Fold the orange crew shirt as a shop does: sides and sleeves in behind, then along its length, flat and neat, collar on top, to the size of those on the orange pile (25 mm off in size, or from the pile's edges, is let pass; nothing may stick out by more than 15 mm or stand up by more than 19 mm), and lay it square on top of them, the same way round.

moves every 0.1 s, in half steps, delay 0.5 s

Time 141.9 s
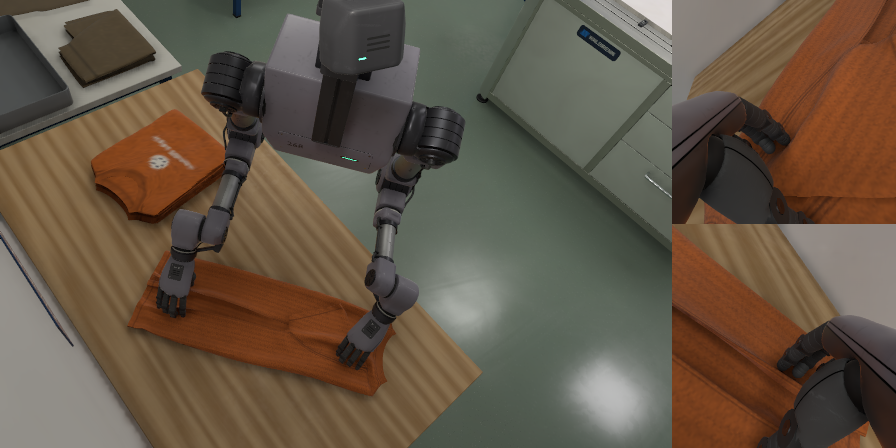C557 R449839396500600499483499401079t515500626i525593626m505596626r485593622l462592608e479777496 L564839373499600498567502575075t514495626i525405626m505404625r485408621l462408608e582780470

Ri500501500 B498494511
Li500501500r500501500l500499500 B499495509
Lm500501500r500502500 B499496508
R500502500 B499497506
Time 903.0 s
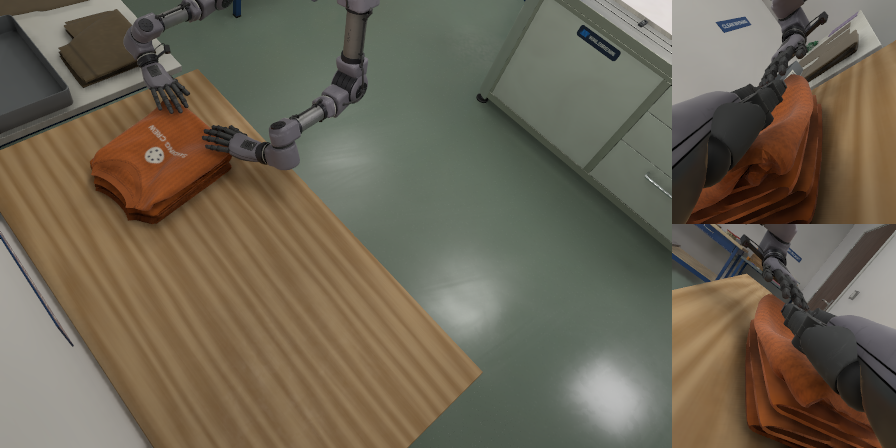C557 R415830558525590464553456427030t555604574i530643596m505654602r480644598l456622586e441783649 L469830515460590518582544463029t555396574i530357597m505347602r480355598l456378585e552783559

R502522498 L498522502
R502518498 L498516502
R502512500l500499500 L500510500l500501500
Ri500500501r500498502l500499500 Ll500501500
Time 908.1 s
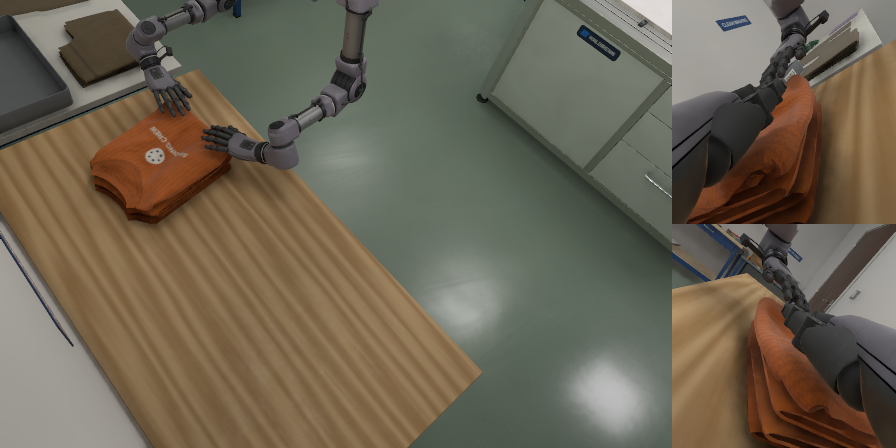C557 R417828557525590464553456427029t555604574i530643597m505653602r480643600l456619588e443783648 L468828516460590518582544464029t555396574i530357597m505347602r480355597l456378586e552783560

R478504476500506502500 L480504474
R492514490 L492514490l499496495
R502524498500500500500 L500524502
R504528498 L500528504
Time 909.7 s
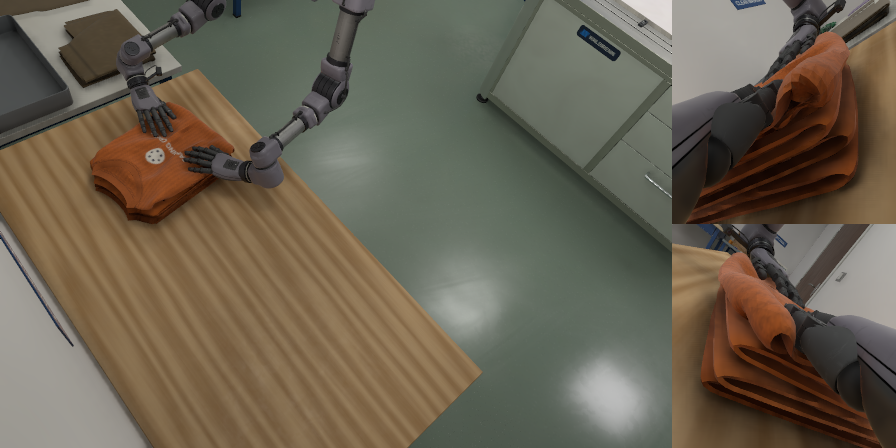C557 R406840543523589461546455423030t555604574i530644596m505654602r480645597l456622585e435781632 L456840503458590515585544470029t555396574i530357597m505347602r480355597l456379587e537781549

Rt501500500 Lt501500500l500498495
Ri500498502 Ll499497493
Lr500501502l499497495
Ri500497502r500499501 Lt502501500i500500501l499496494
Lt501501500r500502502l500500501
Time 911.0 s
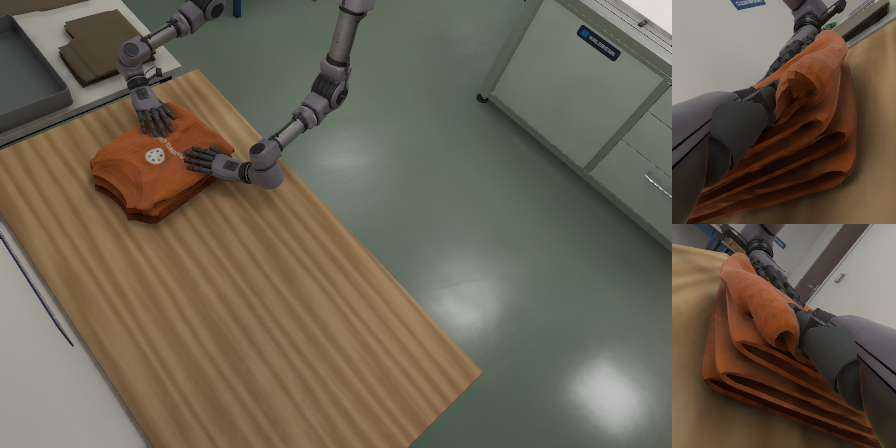C557 R406840543523589461546454424029t556604574i530643597m505653602r480645597l456622585e435781632 L456840503458590515585545471030t555396574i530356597m505347602r480355597l455375582e537781549

Rt500500501m500499502
Ri500497503
hold
Rm500499501 Lt500500501i500501500
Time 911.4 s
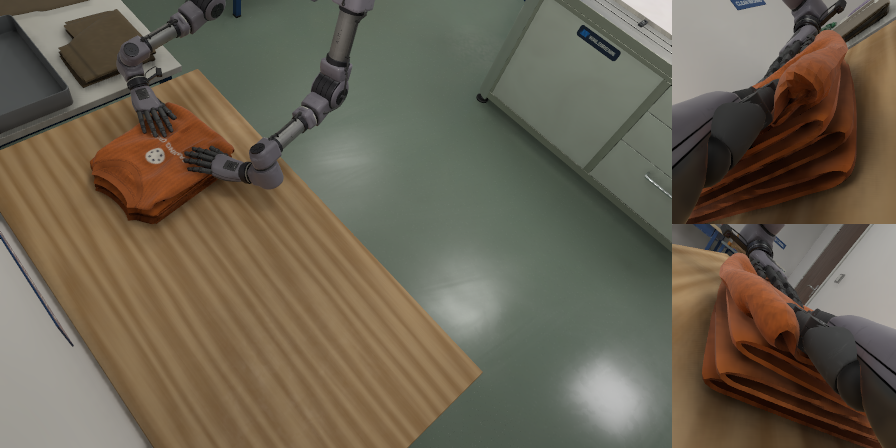C557 R406840543523589461546454424029t556604574i530643597m505653602r480645597l456622585e435781632 L456840503458589515584545470030t556396574i530356597m505347602r480355597l456378585e537781549

hold
hold
Ri500498502 Lt497499500
Lt495498500
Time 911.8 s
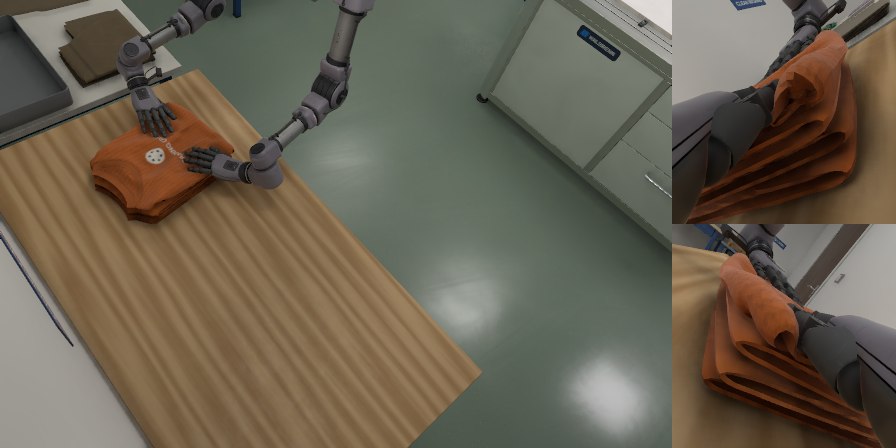C557 R406840543523589461546454424030t556604575i530643597m505654602r480645597l456622585e435781632 L456840503458589515584545470029t556396574i530357597m505347602r480355597l456378585e537781549

R502504502 L502502502t496499500l500502501
R502494502 L502492502t501500500i500500501
R502484502t499500500 L504482502t501501500l500501500
R502474502 L504472500t502501500i500499500
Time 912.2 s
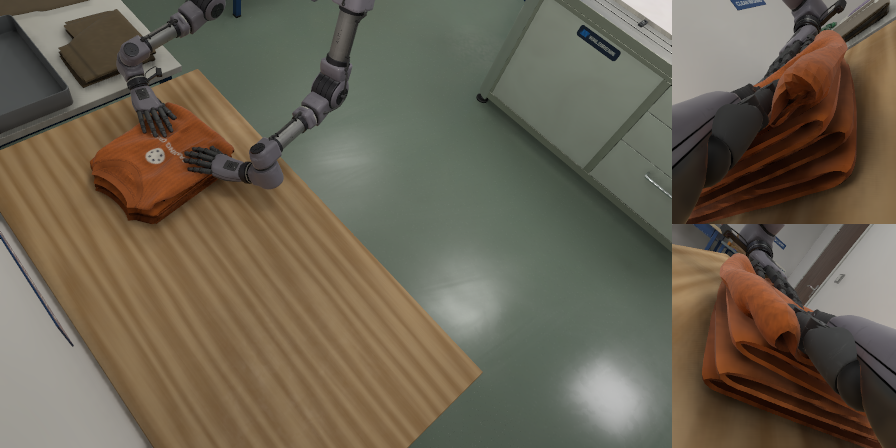C557 R406840543523589461546454424029t556604575i530643597m505653602r480645597l456622585e435781632 L456840503458589515584545470029t556396575i530358597m505347602r480355597l456378586e537781549

R500466502m500500499 L500466500
R500464500t501500500i500501499r500501499 L498462500r500499499l500499500
R500464500m500501499 L498464500
R500470500i500502498 L502470500i500500499l500499500
R496476496500502500500 L498476496500498500500
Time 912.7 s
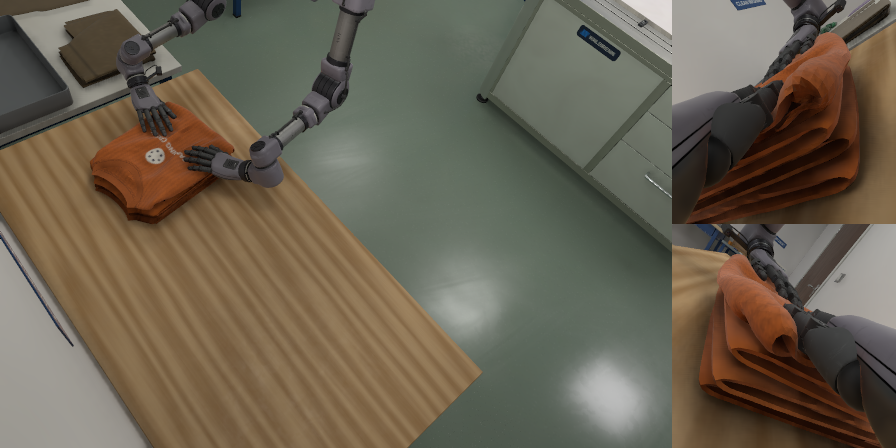C557 R407837543523589462546455423028t555604575i530642598m505653603r480644598l456622586e436781633 L457838503459590515585544471029t555396575i530357597m505347602r480357599l456379586e538781550

R486486482500506500500t501500500 L486486484500494502500i500501500
R476494468500510500500 L472492470500490502500i500500501
R467494458500512500500 L465496458500488500500
R465494456500514500500 L463496456500486500500
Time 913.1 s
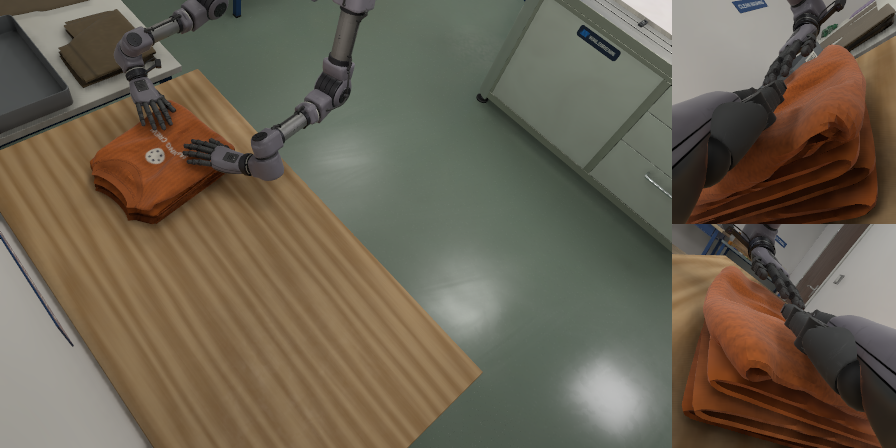C557 R407830543522590462546456423029t556604575i530642598m505654602r480645597l456622586e437782635 L456830503459590515585544471030t555396575i530356597m505347602r480356598l456378586e540782551

R469496458500514500500t498501500 L468496462500486500500i500500499
R478500468500510500500 L474498470500490500500i500498498
R490510484 L486508486498494500500
R496518494t501500500 L494518496i500499498
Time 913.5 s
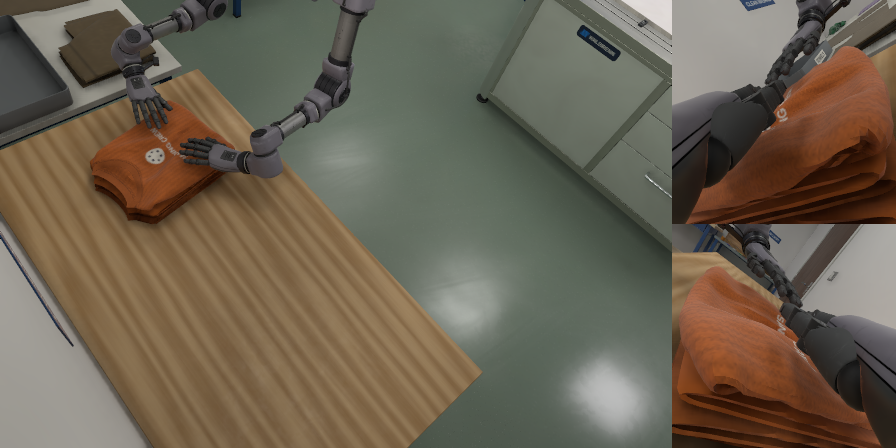C557 R403827538520590461542456421030t557603575i530643597m505654602r480645597l456622586e435781631 L452827499457590512586544475030t555396575i530356597m505347602r480356598l456378586e536781548

R502526502 L500528504i500498498
R504530500 L500530502
R502530498t499500500 L498530500500500500500i500499498
R502532498t498501500 L498532502i500498498
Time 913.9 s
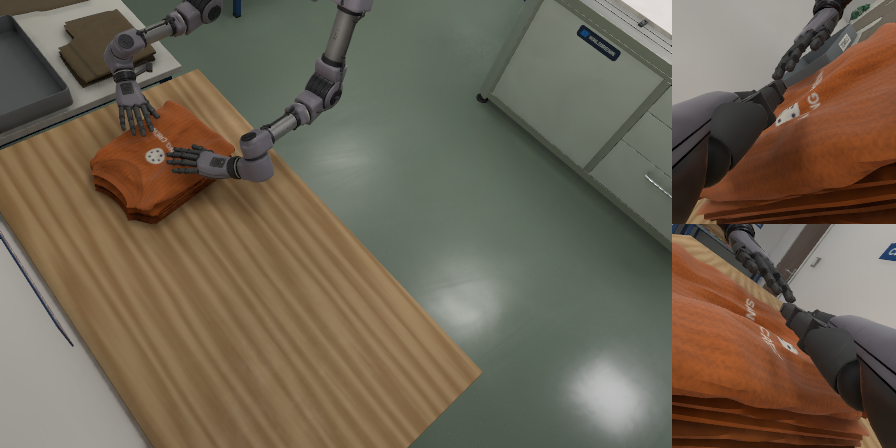C557 R397826531518590460535456417029t556604575i530643597m505654602r480645597l456622586e433779624 L446827491457590509588544483029t555396575i530357598m505347602r480356598l456378586e531779545

R502532498 L498532502
R502530500t500501500 L498530502i500499498
R502524498t499500500 L498524500i500498498
R502520500t501500500 L500520502
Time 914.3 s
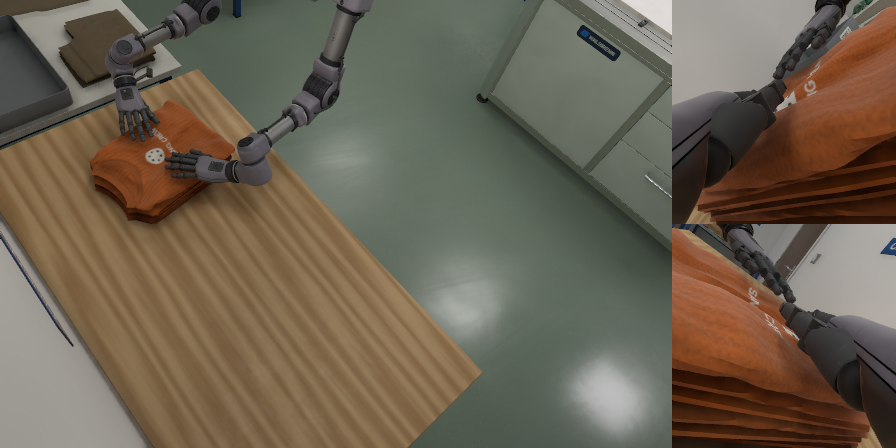C557 R397832530517590460535456417030t557603574i530643597m505654602r480645597l456622586e432778623 L446832491457590508588544483030t555396575i530356597m505347602r480356598l456378586e530779544

Rt499500500 L500512502i500499498
R500506502r500499501l500500499 Li500498497l500500499
Rt499500500l500501500 Ll500500499
R502502502i500499501 L502504502i500498497
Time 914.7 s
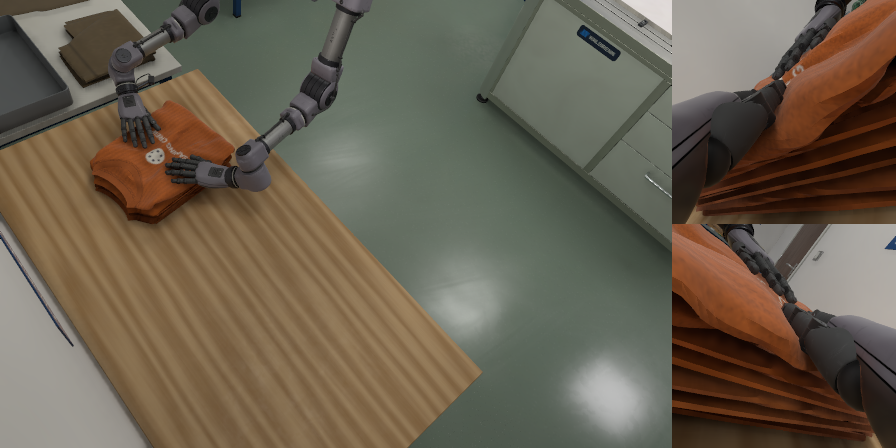C557 R398839530517590460535456417030t556604574i530643597m505654602r480645597l456622586e431777621 L445839491457590509588544483029t555396575i530357598m505347602r480356598l456378586e528778543

R502490502 L502492502i500498496l500500499
R502478502r500499502l500499502 L502480502t501500500i500498496l500500499
R500466502 L500468502i500498496l500500498
R500458500r500500501 L500460502i500499498l499497496
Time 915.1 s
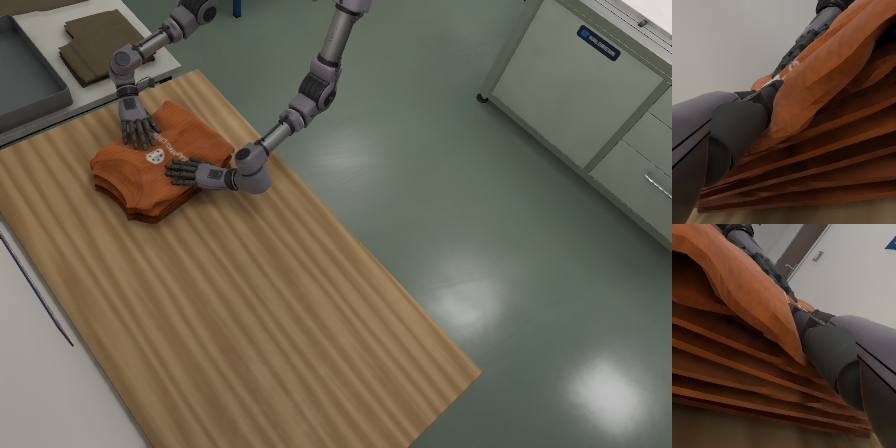C557 R398840529518589459535455418029t555604574i530644596m505654602r480645597l456622585e431777621 L445840491456589509588545483029t555396574i530357598m505347602r480355597l456378586e527777542

R500456500t501500500 L500456500l499497496
R500460500r500501498l500500499 L500458500t499500500i500499498
R500464500r500502497 L500464500
R500470500r500502498l500499500 L500470500500502500500
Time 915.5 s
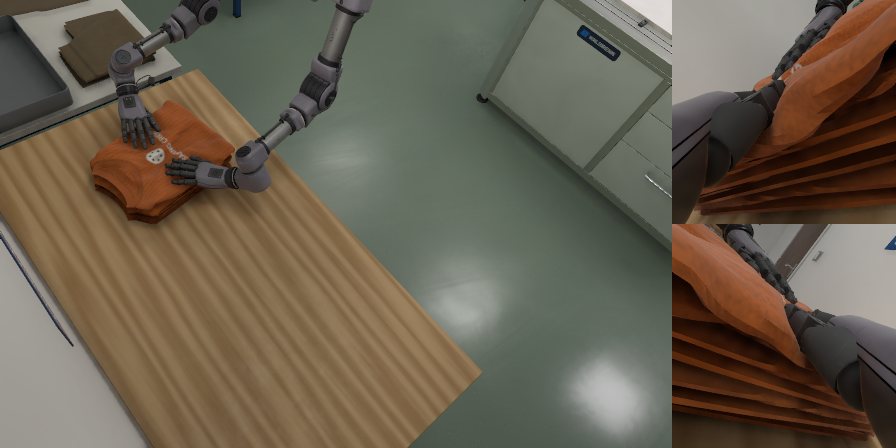C557 R398837530517590459535456417029t555604574i530643597m505654602r480645598l456623585e432778622 L445837491457590509588544483030t556396575i530357598m505347602r480355598l456381589e529778544

R500472502502496502500l500502497 L502470500498506496500i500498497
R498472504506490504500 L506470498498510492500
R498466506508486506500r500501498 L506466498498512490500
R498462508510486508500r500500499 L508462498496514490500
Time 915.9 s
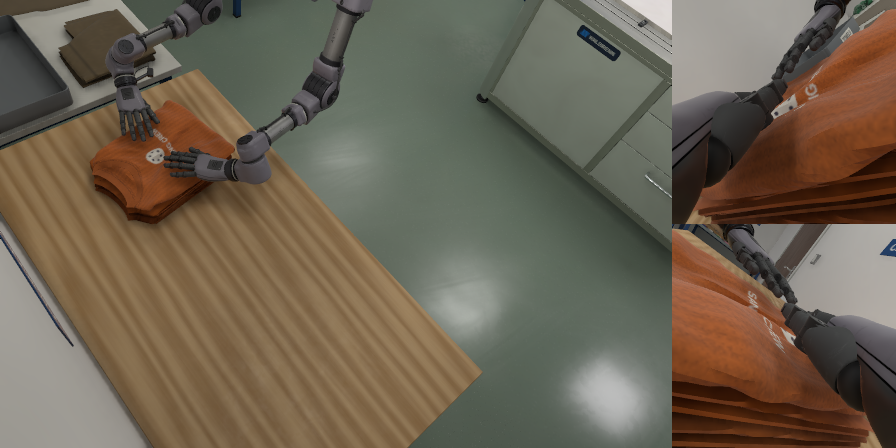C557 R398828530517590460535456417029t556604574i530643597m505654602r480644599l456621587e434779624 L445829492457590508588544483029t556396574i530358599m505347602r480355598l456380588e530779546

R498458508510484508500r500499501 L508458502496516488500
R498454508512482506500 L510456500494518486500
R496450508512482508500 L508452500494518486500
R498450510512482508500 L508450500496518486500
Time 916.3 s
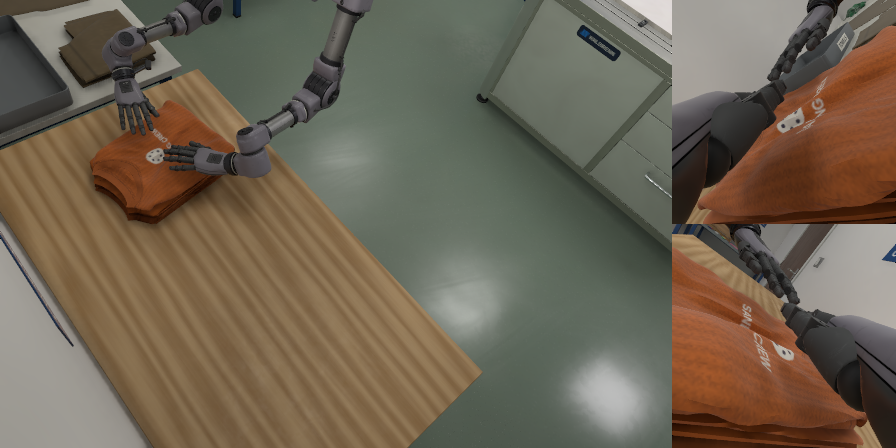C557 R398822531517591462539459418029t556604574i530643597m505654602r480646597l456619589e434779624 L446822492460591509589541479028t555396574i530359600m505347602r480355598l456380588e530779546

R500454510514482508500 L510452500496518486500
R500456508512482506500 L508456500496518488500
R500458508510484506500 L508460502496516488500
R498460508510484506500 L508460502496516488500
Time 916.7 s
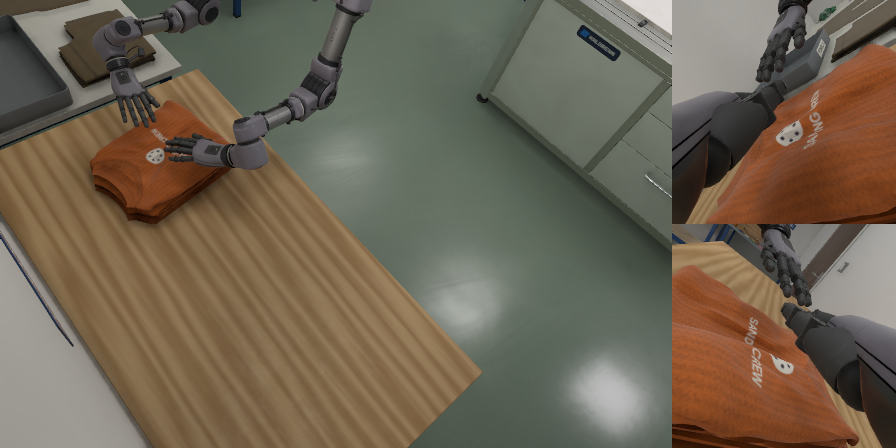C557 R397812533515595473552469421029t556604574i530643597m505654602r480645597l456620589e431777620 L449812492471595509589531465028t555396574i530359600m505347602r480355598l456380588e526777542

R498468506510488506500 L506468500498512490500
R500474504508490504500 L504474498498510492500
L504488500l500501501
R500498502 L500496502l500498497
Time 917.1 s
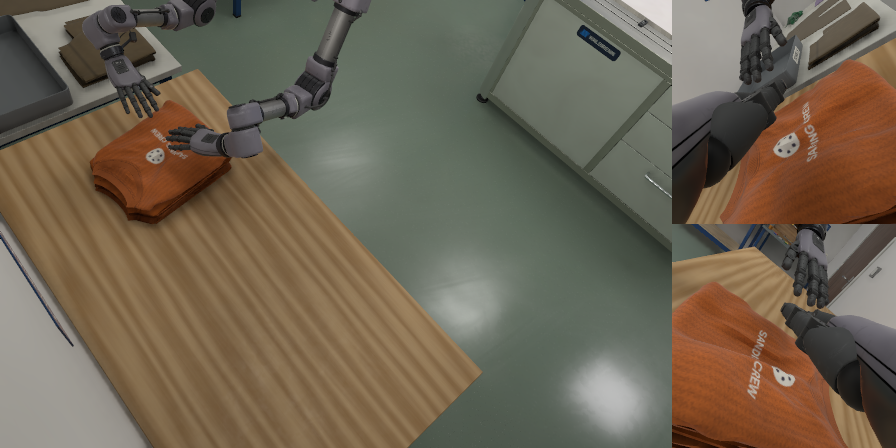C557 R397802536513598483564479426029t556604574i530643597m505654602r480645598l456620589e429774614 L451802492481598509585521452028t555396574i530359600m505347602r480355598l456380588e521774539

hold
L500500500
hold
hold
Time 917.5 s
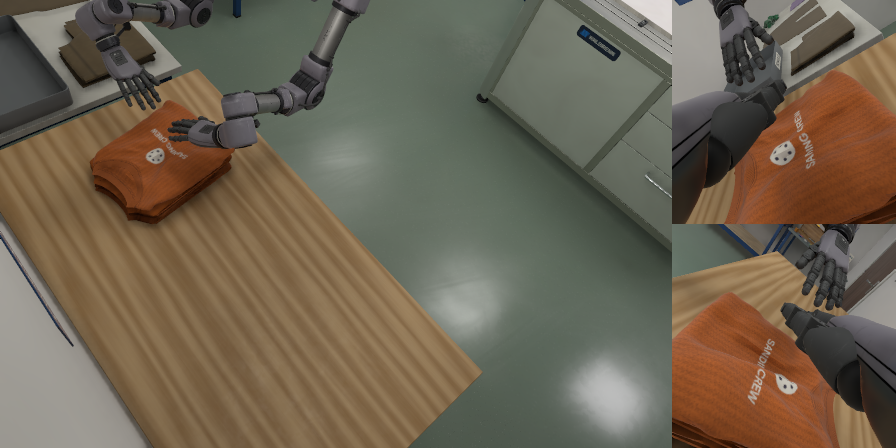C557 R397795537510599490571486431029t556604574i530643597m505654602r480645598l456620589e427772610 L453795492488599508582514445028t555396574i530359600m505347602r480355598l456380588e518772536

R500500498
hold
R502500498
hold
hold
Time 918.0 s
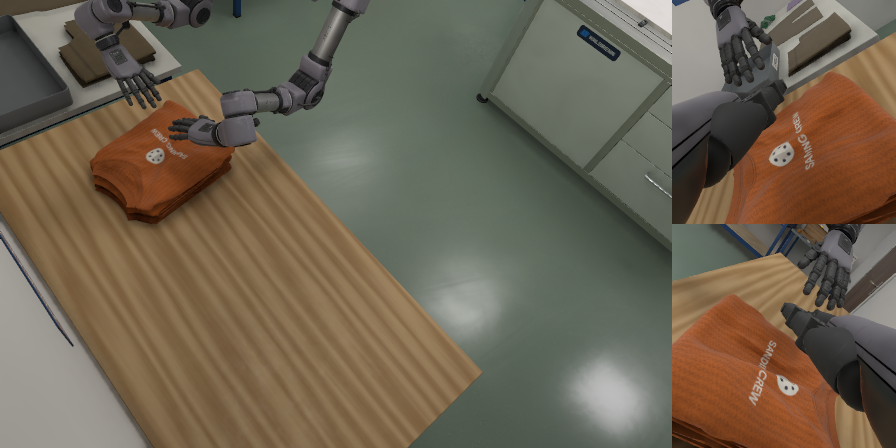C557 R397795537510599490571486431029t556604574i530643597m505654602r480645598l456620589e427772610 L453795492488599508582514445028t555396574i530359600m505347602r480355598l456380588e518772536

R510500512 L508500512
R520500526 L520500526
R528502538 L530502538
R530502538 L530502538
R528500534 L526500534
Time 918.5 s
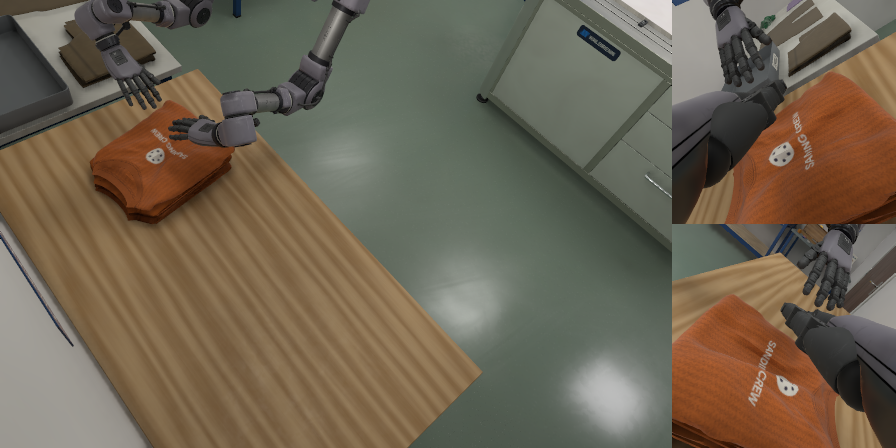C557 R397795537510599490571486431029t556604574i530643597m505654602r480645598l456620589e427772610 L453795492488599508582514445028t555396574i530359600m505347602r480355598l456380588e518772536

R522500528 L522500528
R512500516 L514500516
hold
R500500498
